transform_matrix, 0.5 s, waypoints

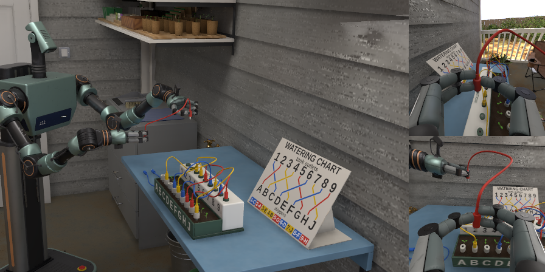R 726 -114 285, 64 77 0, 76 -64 9, 6, tips 0 -13 128, 12 10 130, -12 11 130. L 828 56 351, 88 -44 -19, -47 -88 -10, 6, tips 0 13 129, 12 -9 130, -12 -10 130. Base. Camera 1795 -1699 842, -44 85 -28, 89 46 2
right matrix: -0.070 0.764 0.642 0.726 0.059 -0.639 0.767 -0.114 0.996 0.092 0.000 0.285; gripper: 0.006; thumb: 0.000 -0.013 0.128; index: 0.012 0.010 0.130; middle: -0.012 0.011 0.130
left matrix: 0.126 -0.466 0.876 0.828 -0.181 -0.879 -0.442 0.056 0.975 -0.103 -0.195 0.351; gripper: 0.006; thumb: 0.000 0.013 0.129; index: 0.012 -0.009 0.130; middle: -0.012 -0.010 0.130
base: 0.000 0.000 0.000

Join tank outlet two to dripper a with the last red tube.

right matrix: -0.071 0.764 0.642 0.725 0.059 -0.639 0.767 -0.113 0.996 0.092 0.000 0.168; gripper: 0.000; thumb: 0.000 0.000 0.121; index: 0.012 0.001 0.125; middle: -0.012 -0.001 0.124
left matrix: 0.122 -0.466 0.876 0.852 -0.168 -0.880 -0.445 0.038 0.978 -0.092 -0.186 0.196; gripper: 0.000; thumb: 0.000 0.000 0.121; index: 0.012 0.002 0.124; middle: -0.012 0.001 0.124
